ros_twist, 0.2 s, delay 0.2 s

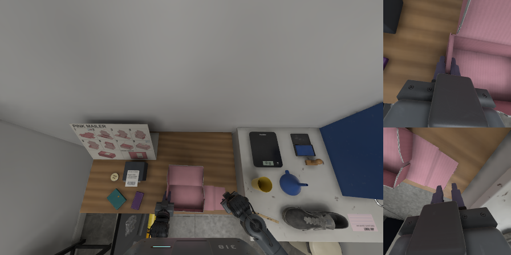R 122 -194 894, 1 0 -100, 58 -81 1, 23. L 144 142 834, 69 -1 -72, -5 -100 -3, 13. Base. Head 0 69. Camera 216 0 1748, 36 0 -93, 0 -100 0

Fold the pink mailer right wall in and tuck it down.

right_twist: {linear: {x: 0.000, y: -0.034, z: -0.045}, angular: {x: 0.01, y: 0.01, z: -0.71}}
right_gripper: {position: 0.023}
left_twist: {linear: {x: -0.001, y: 0.005, z: -0.018}, angular: {x: 0.00, y: 0.00, z: 0.00}}
left_gripper: {position: 0.000}
cmd_vel: {linear: {x: 0.000, y: 0.000}, angular: {z: 0.00}}
head: {pan: 0.00, tilt: 0.00}
